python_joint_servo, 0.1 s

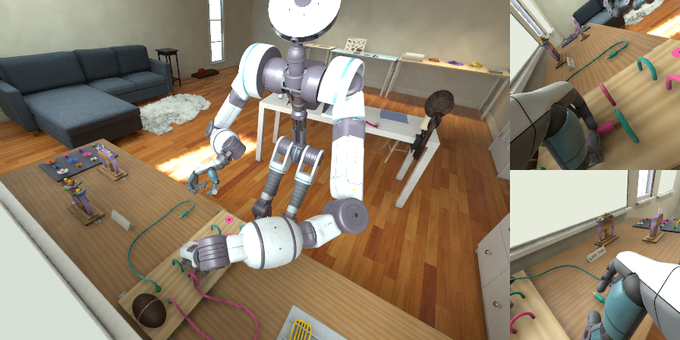R joints 17 37 -37 141 -21 -95 119, 500 -167 118, 54 30 -79, 48 -88 -1, 23, tips 24 28 133, 25 89 135, 9 54 93. L joints 65 25 -52 78 78 -72 -57, 720 21 26, -1 0 -100, 1 100 0, 0, tips 25 -43 132, 28 -70 133, 9 -54 87. Torso joints 500. Base. Camera 1014 422 813, -69 -43 -59, -57 82 5
right.servo_j([0.302, 0.640, -0.653, 2.453, -0.365, -1.651, 2.069])
right.gripper.move(0.023)
right.move_thumb(0.024, 0.028, 0.133)
right.move_index(0.025, 0.089, 0.135)
right.move_middle(0.009, 0.054, 0.093)
left.servo_j([1.133, 0.436, -0.913, 1.366, 1.363, -1.251, -0.987])
left.gripper.move(0.000)
left.move_thumb(0.025, -0.043, 0.132)
left.move_index(0.028, -0.070, 0.133)
left.move_middle(0.009, -0.054, 0.087)
torso.move(0.500)
base.move(0.000, 0.000, 0.000)

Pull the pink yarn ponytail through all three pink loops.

right.servo_j([0.301, 0.640, -0.652, 2.452, -0.365, -1.650, 2.069])
right.move_middle(0.009, 0.054, 0.094)
left.servo_j([1.138, 0.396, -0.927, 1.366, 1.327, -1.236, -0.936])
left.move_thumb(0.025, -0.042, 0.133)
left.move_index(0.028, -0.070, 0.135)
left.move_middle(0.009, -0.054, 0.088)
